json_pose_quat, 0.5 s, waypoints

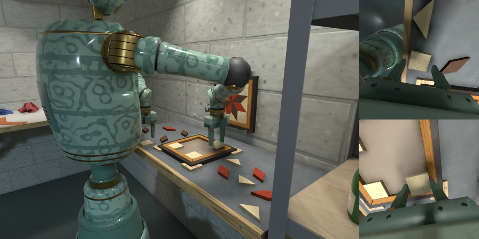R 453 -188 909, 0 0 -100, 100 0 0, 54. L 240 88 902, 0 0 -100, 100 -8 0, 66. Base. Camera -226 -869 1275, 55 79 -26, 81 -58 -2
{"right": {"position": [0.453, -0.188, 0.909], "rotation": [0.002, 0.708, 0.706, 0.001], "gripper": 0.054}, "left": {"position": [0.240, 0.088, 0.902], "rotation": [0.000, -0.734, -0.679, -0.001], "gripper": 0.066}, "base": [0.000, 0.000, 0.000]}

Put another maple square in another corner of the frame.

{"right": {"position": [0.453, -0.187, 0.896], "gripper": 0.052}, "left": {"position": [0.240, 0.088, 0.885]}}
